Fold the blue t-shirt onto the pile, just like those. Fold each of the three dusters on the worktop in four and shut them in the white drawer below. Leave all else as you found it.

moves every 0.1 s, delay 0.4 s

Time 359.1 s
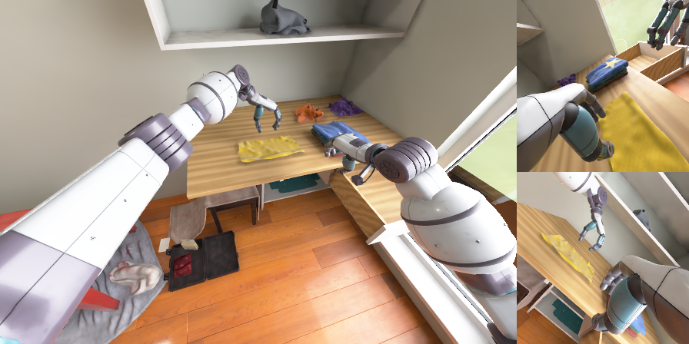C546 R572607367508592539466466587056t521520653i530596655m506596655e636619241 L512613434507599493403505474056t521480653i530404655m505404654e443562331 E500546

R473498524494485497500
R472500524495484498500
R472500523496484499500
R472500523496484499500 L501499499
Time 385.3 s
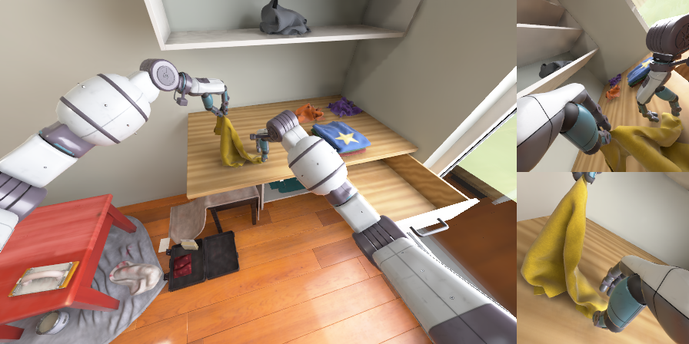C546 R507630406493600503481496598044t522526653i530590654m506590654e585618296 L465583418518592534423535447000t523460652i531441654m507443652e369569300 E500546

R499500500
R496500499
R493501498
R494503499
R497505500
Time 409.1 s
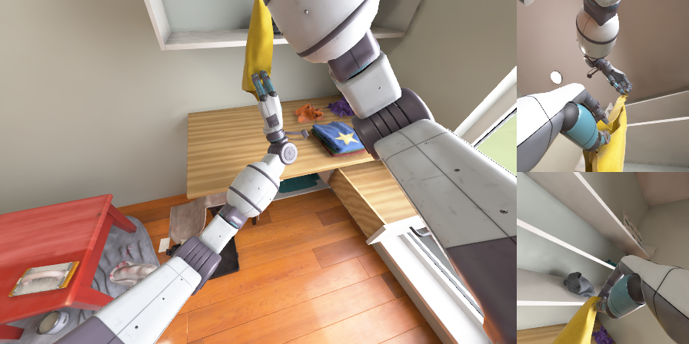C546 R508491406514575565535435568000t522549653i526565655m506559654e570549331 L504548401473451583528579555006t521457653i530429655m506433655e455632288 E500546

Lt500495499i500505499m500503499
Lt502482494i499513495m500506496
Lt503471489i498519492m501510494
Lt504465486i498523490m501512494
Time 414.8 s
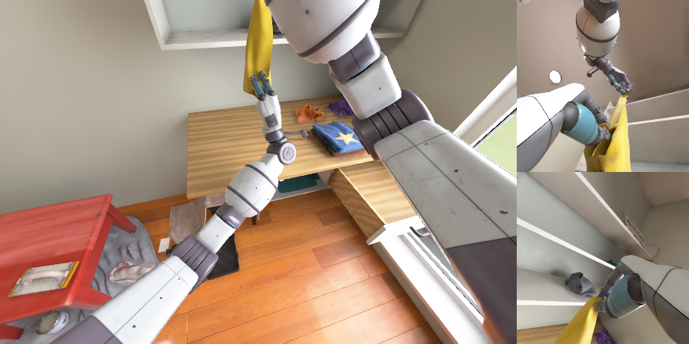C546 R508492408512576564532436569000t522549653i526565655m506559654e570550331 L503549400473454584528580553000t521453654i530435656m505440655e453631289 E500546

R496516511499488499500 L502502486491501500500e493508489
R495517510499487499500 L502501486490501500500e495508488
R495518509498486498500 L501500486490501500500e495507489
R496518509498486498500 L501500487490501500500e492504493
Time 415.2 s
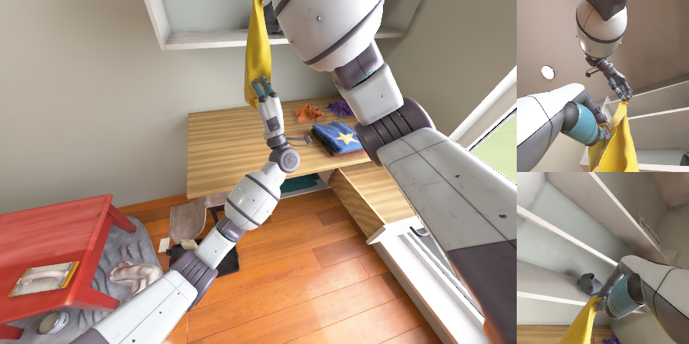C546 R505497413505577564520437575000t522549653i526565655m506559654e573554330 L504550394474464590529586542000t521453654i530435656m505440655e453637281 E500546

R496519509498486499500 L501500488489501500500e489502497
R495520509498485499500 L501500489489501499500e490500500
R495521509498485498500 L501499489489501499500e490499501
R496521508498485498500 L501499489489501500500e490498503
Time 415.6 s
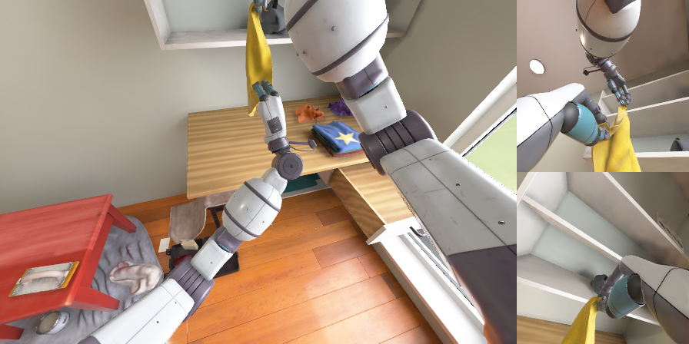C546 R503504418496579561504439579000t522549653i526565655m506559654e577559328 L505551388476478594530591529000t521453654i530435656m505440655e451640276 E500546

R496521507498485498500 L501499489488501500500e490497505
R495522507498485498500 L500499490488501499500e491496508
R496522507498485499500 L500498491488501499500e491493511
R496522506498485499500 L500498492488502499500e491491513
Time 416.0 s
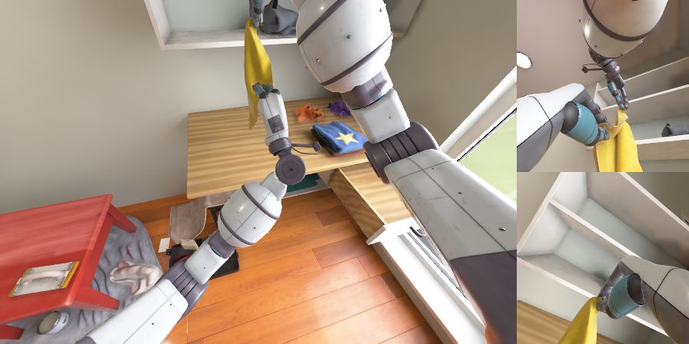C546 R500513421486581557486441580000t522549653i526566655m506560654e581565326 L505552384477493597530594514000t521453654i530436655m505440655e447641276 E500546

R496522506498484498500 L500498493488502500500e491490514
R495522505497484498500 L501498493488501500500e493489515
R496521505497485498500 L500499493488501499500e501492511
R496521505498486498500 L500498494488501499500e507496506
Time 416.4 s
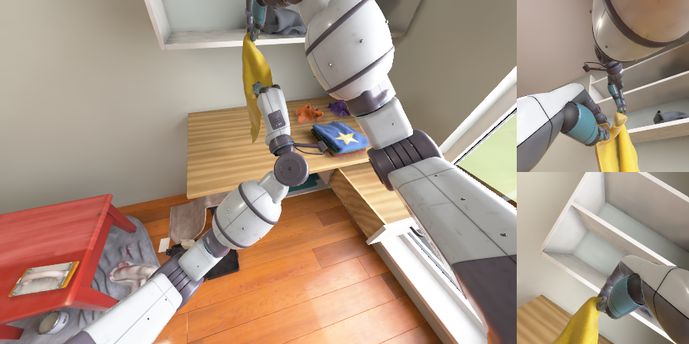C546 R498522424477583551467444576000t522549653i526566655m506560654e584569324 L505552380479510597531595497000t521453654i530435656m505440655e443639279 E500546

R496522504498486498500 L500499494489501499500e505494509
R496520503498486499500 L500497495489501500500e499488516
R496521503498486498500 L499498496489501500500e501489514
R496520504498487498500 L499498496489501499500e509493509
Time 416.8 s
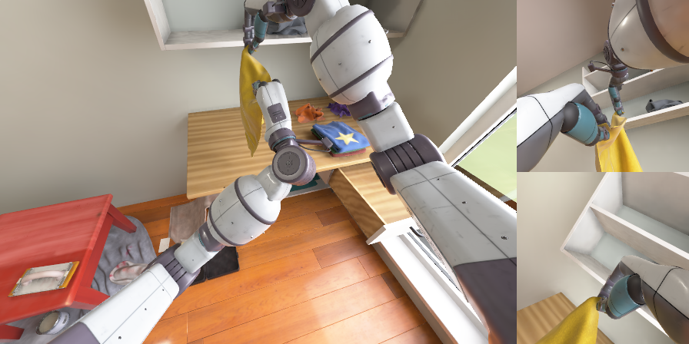C546 R495531425471586542450449569000t522549653i526566655m506560654e586571323 L505553377481527594531593480000t521453654i530435656m505440655e440635284 E500546

R496519503498488498500 L499498496490501499500t504467486e513497505
R496518502498488498500 L499497497490501499500
R496517501498488498500 L499498498491501500500
R497517502498489499500 L500498498491501500500
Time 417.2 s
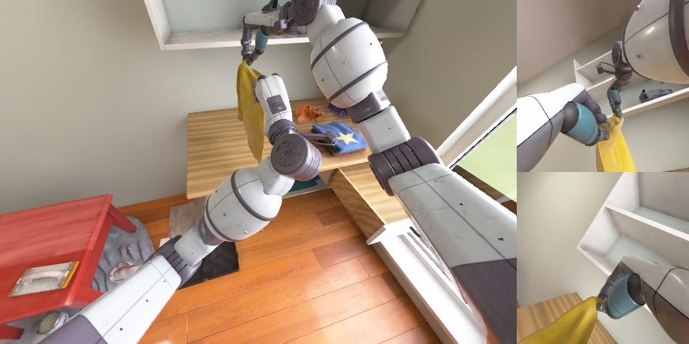C546 R493540426466588534435452559000t521549653i526566655m506560654e586572322 L505553375482541589531589466000t521453654i530435656m505440655e441631289 E500546

R497516501498490499500 L499499498492501500500
R497514501498492498500 L500498498493501499500
R498508500499495499500
L500499500498500500500
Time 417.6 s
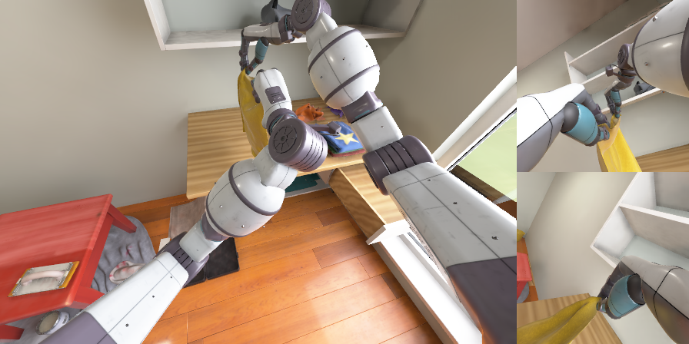C546 R492547427463590525425456548000t521549653i526566655m506560654e583572323 L505552374484553583531583454000t521453654i530435656m505440655e446630291 E500546

hold
hold
hold
hold
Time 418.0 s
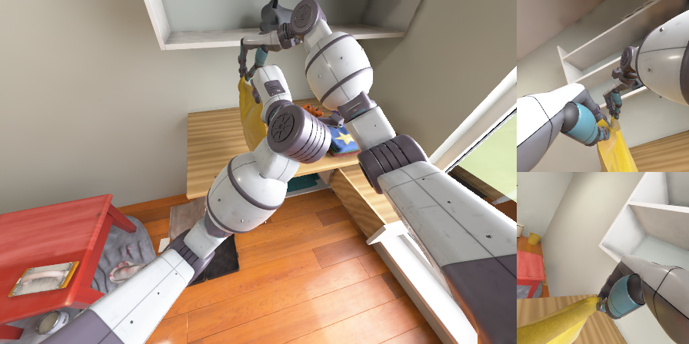C546 R491552427462590520420457542000t521549653i526566655m506560654e580572324 L505552373485559579531579447000t521452654i530435656m505440655e450628292 E500546

R500507499499501499500 L500506498
R500514497 L500513496
R500519495499502499500 L500519494499500499500
R500519495500502499500 L499520494
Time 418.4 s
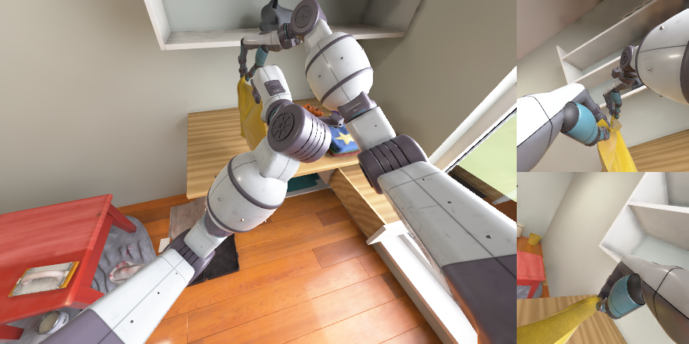C546 R491552427462590520420457542000t521549653i526566655m506560654e580572324 L505552373484560579530579446000t521452654i530435656m505440655e450628293 E500546

R498520495500502499500 L498520494499500499500
R496521495499503498500 L497520494499500499500
R495521495499503498500 L496521495498500499500
R494520496499503498500 L494521496e488508488
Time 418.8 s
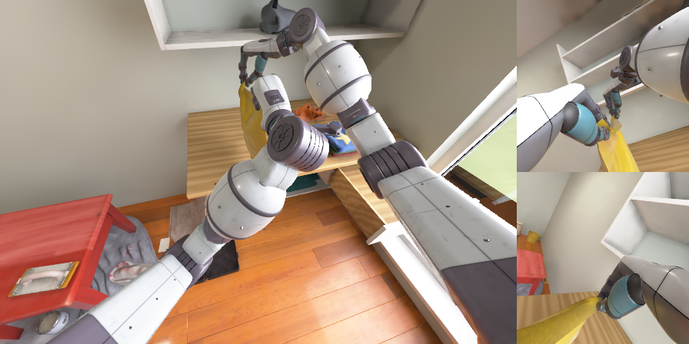C546 R491557426464591519420459544000t521549653i526566655m506560654e581575323 L505558371485560578531578446000t521452654i530435656m505440655e449631289 E500546

R491521496499502498500 L491520497498499500500
R486519496499502498500 L486520497497498500500
R481520495498503498500 L481519496497498499500
R477519494498503498500 L478518494497498499500
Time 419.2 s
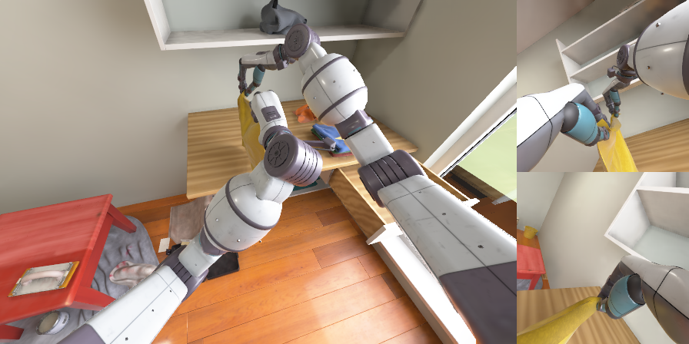C546 R490566424467592520421461548000t521549653i526566655m506560654e582580321 L503566369486562577532577444000t521452654i530435656m505440655e446636283 E500546

R475518493499502498500 L476518493497498499500
R474517493499502497500 L475518494497498499500
R475519493499502497500 L476520494497498499500
R476519493499502498500 L477519494497498500500
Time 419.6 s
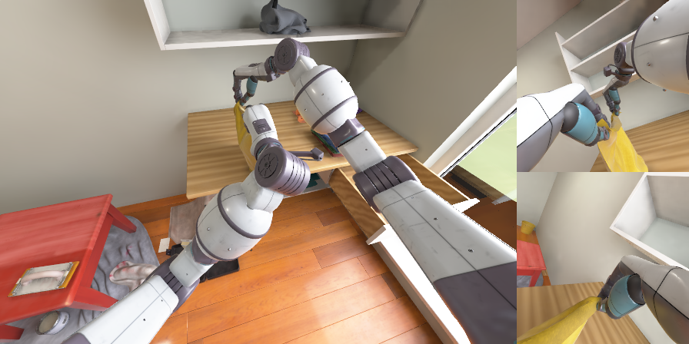C546 R483575422470594519422465552000t521549653i526566655m506560654e580584319 L497574367485564575534575443000t521452654i530435656m505440655e440639278 E500546

R477520493499502498500e490505499 L477519494497498499500
R477519494499501498500 L478519494496498499500
R477519494499500498500 L478519494496498499500
R478520494498500499500 L477520495497498499500
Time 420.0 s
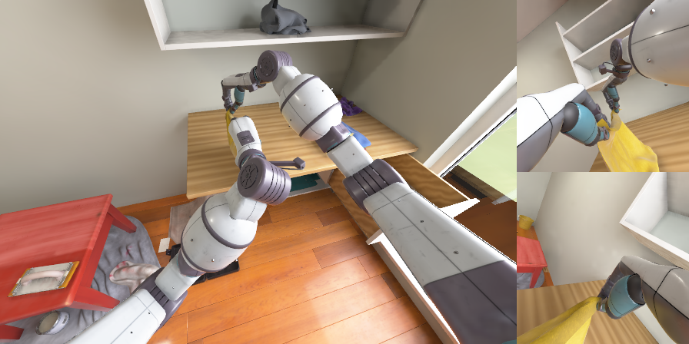C546 R473582419474595518422468555000t521549653i526566655m506560654e575587320 L487582365484568572536572441000t521452654i530435656m505440655e432643270 E500546

R478519494499501498500 L478519495497498499500e480503484
R478518494499501498500 L478518494497498499500
R479517494499501498500 L479517494497498499500
R479517494499500498500 L480517495496498499500
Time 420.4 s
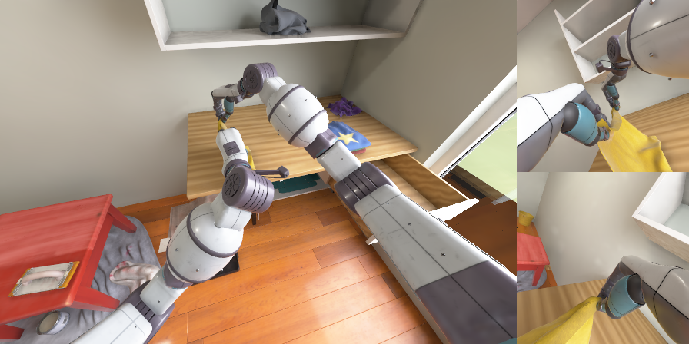C546 R464591417477596517422471556000t521549653i526566655m506560654e570590319 L478591362483571568539568438000t521452654i530435656m505440655e425645263 E500546

R480517494499500498500 L480516495497498499500
R481516495499501499500 L481516495497498499500
R481515495499501499500 L482516495497498499500
R482514495499500498500 L483514496497498499500
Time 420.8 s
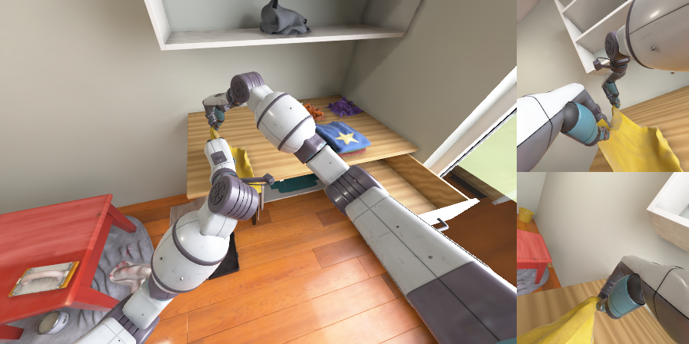C546 R455598415479597515422474558000t521549653i526566655m506560654e564592319 L469598360482574565541565436000t521452654i530435656m505440655e416647255 E500546

R483513496499500498500 L484513496
R485511496 L485512496498499499500
R487511496499501499500 L486511496498499499500
R488509496 L489509497498499499500
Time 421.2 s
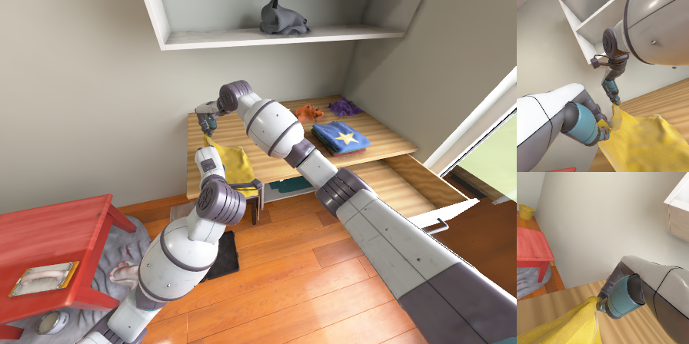C546 R447605413482597514422477559000t521549653i526566655m506560654e558594319 L461605358482577561544562435000t521452654i530435656m505440655e411647249 E500546

R493506498 L493505498499499500500
hold
L500500500
hold
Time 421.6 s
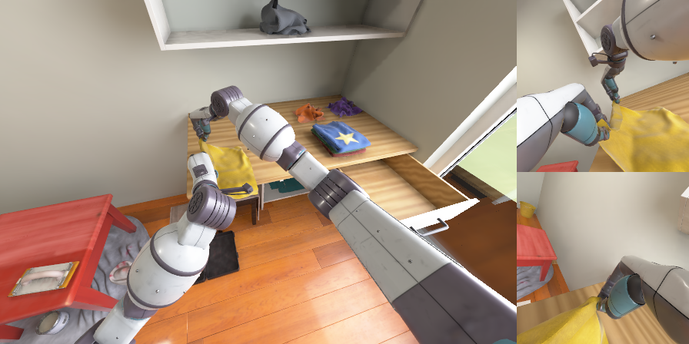C546 R441610411484598512422480560000t521549653i526566655m506560654e553595318 L455610356482579558546559434000t521452654i530435656m505440655e406647243 E500546

hold
R499500500
R498500500 L499501500
R496501501 L496501501499499500500
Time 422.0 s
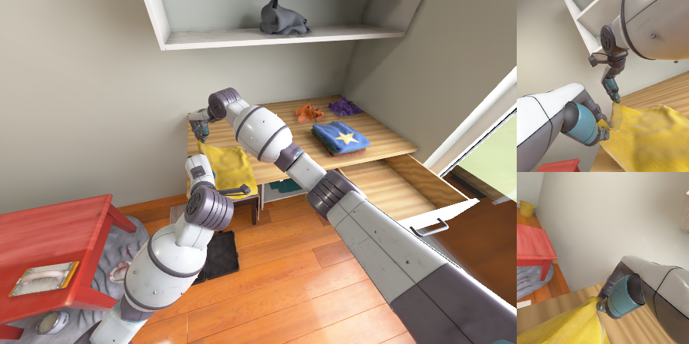C546 R440611411484598512422480560000t522549653i526566655m506560654e551595318 L454611356481579558546559434000t521452654i530435656m505440655e404647242 E500546

R493501502 L493502503
R490502503 L491502504
R488502504500501500500 L489503504500499499500
R488503504 L487503503499498499500
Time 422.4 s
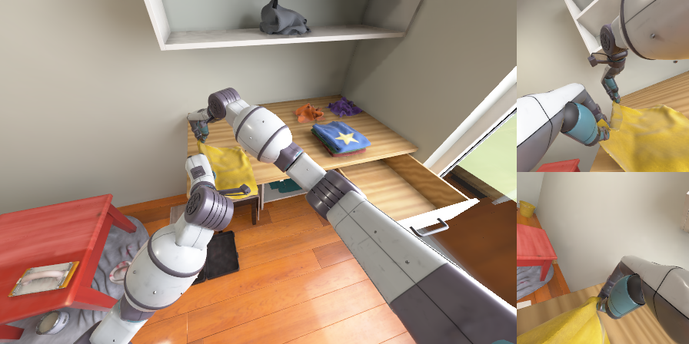C546 R439611411484598512422480560000t522549653i526566655m506560654e551595318 L453611356481579558546559434000t521452654i530435656m505440655e404647242 E500546

R488502504e491494503 L487503504499498499500
R487503504501501500500e492491504 L487503504499498500500
R486503504e493489504 L487503504499498500500
R487503503e493489504 L487503504
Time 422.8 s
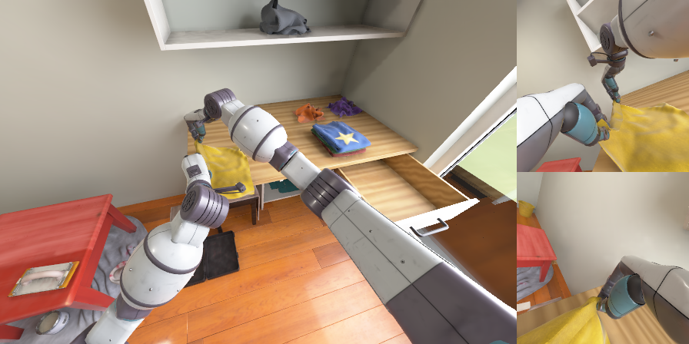C546 R435612412484598512423480560000t522549653i526566655m506560654e547594318 L449612358481580557548558434000t521452654i530435656m505440655e403646241 E500546

R488502504500501500500e493490505 L488503504500498499500
R488503504e493490504 L489503504
R489503503e494490504 L490503504499499500500
R491501503e495490504 L491502503499499500500
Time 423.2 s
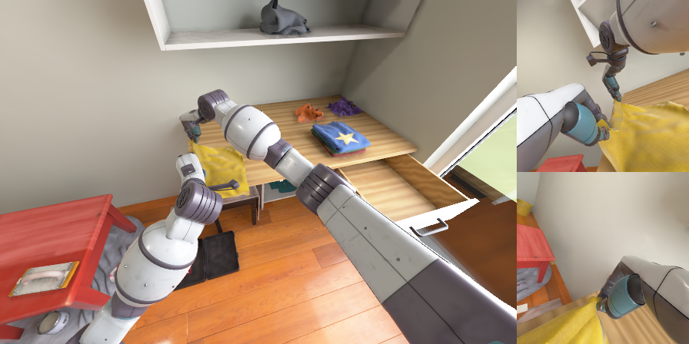C546 R430613414484598513423479561000t522549653i526566655m506560654e544591320 L444613359480581555550557434000t521452654i530435656m505440655e401646241 E500546

R493502502e497492503 L493501502
hold
L499500501
hold
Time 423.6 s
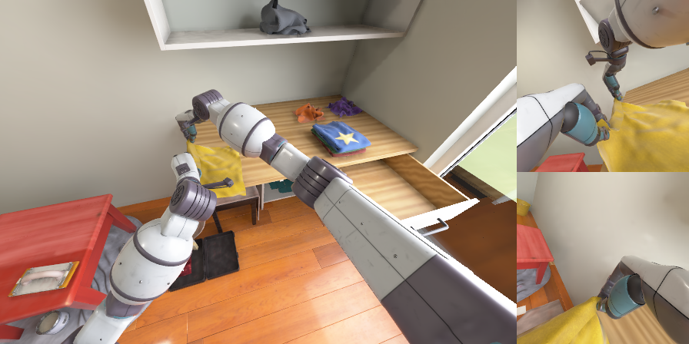C546 R425614415484598513424480561000t522549653i526566655m506560654e541586322 L439614361479582554551556435000t521452654i530435656m505440655e398645240 E500546

L500500500
hold
hold
R504499500e505497502 L504500500500499501500
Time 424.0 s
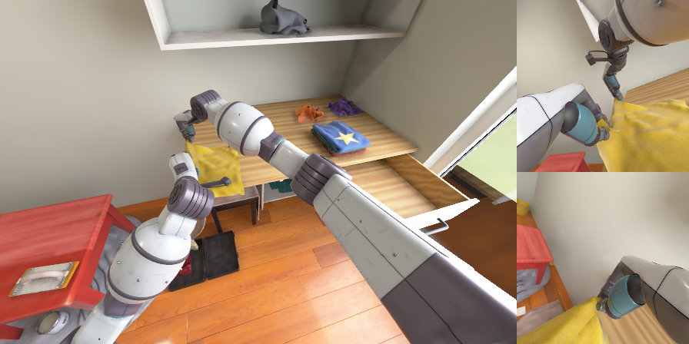C546 R424614416484598513424479562000t522549653i526566655m506560654e540584323 L438615361479582554552556435000t521452654i530435656m505440655e398645240 E500546

R509499501e511495503 L509499500
R513499502e515493504 L513498500501499502500
R514500501499500500500e515494504 L514499500501499502500
R515499501499500499500e514496503 L514500500501499503500
R515499500e513500501 L515500500501500503500
R516499500499499499500e514500500 L517500500502500503500
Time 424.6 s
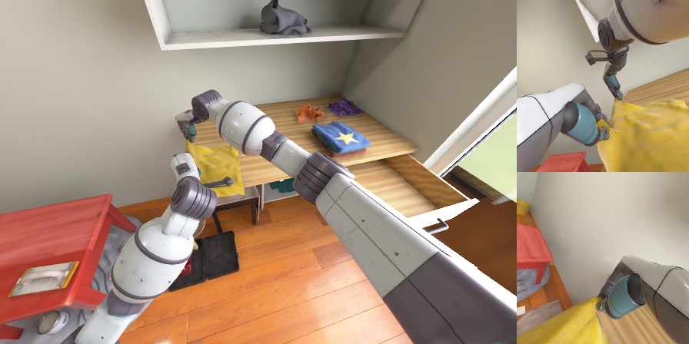C546 R426614416484598513424479562000t522549653i526566655m506560654e542583323 L440615361478581554552556436000t521452654i530435656m505440655e399645241 E500546

R518500501 L517500499502499503500
R519499501 L518500499501498503500
R519500500499500499500 L518500499501499503500
R520501500 L519501499502499503500
